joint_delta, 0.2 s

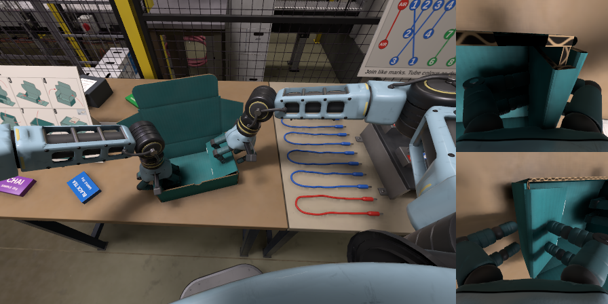R joints 85 50 -103 107 -86 57 145, 449 -117 55, 2 36 -93, 4 93 36, 37, tips 19 -26 111, 19 27 111, -19 26 111, -19 -26 111. L joints 94 23 -122 94 -91 66 162, 451 105 -3, 1 11 -99, -1 99 11, 3, tips 19 11 106, 19 -8 103, -19 -9 102, -19 10 104. Torso joints 676. Base. Camera 120 -21 567, 56 -16 -81, -28 -96 0

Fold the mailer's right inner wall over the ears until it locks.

R502472489481488522514500t500500500i500500500m500500500r500500500 L490496496489499494495497t500491492i500511491m500511491r500485489 T499 B500500500
